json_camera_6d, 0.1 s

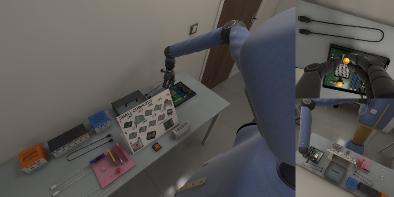R 180 -106 1422, 3 67 74, 68 -56 47, 17, tips 0 -21 176, 15 19 178, -15 19 178. Base. Camera 1065, -3 -67 -74
{"arm": {"position": [0.180, -0.106, 1.422], "rotation": [-0.729, -0.492, 0.476, 0.684, -0.556, 0.473], "gripper": 0.017, "thumb": [0.000, -0.021, 0.176], "index": [0.015, 0.019, 0.178], "middle": [-0.015, 0.019, 0.178]}, "base": [0.000, 0.000, 0.000]}

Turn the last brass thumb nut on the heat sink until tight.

{"arm": {"position": [0.181, -0.106, 1.422], "rotation": [-0.620, -0.573, 0.535, 0.784, -0.476, 0.398], "gripper": 0.010, "thumb": [0.000, -0.017, 0.176], "index": [0.015, 0.014, 0.178], "middle": [-0.015, 0.014, 0.178]}, "base": [0.000, 0.000, 0.000]}
